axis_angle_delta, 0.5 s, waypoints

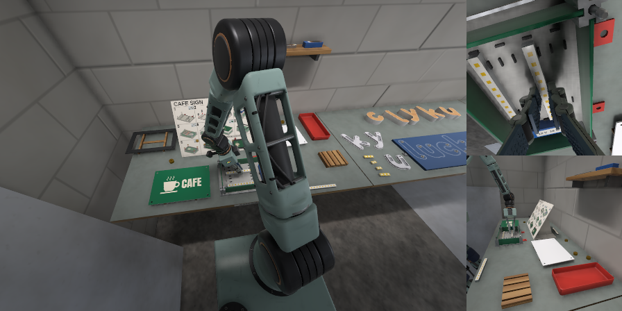R 430 26 40, 0 -39 -92, 100 1 0, 13. Base. Head -8 50. Camera -4 124 691, 63 -9 -77, -15 -99 0

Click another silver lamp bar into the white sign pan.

position: -0.1 -0.2 -2.0; rotation: 0.75 -0.60 0.30 0.2; gripper: 0.0
base: 0.0 0.0 0.0
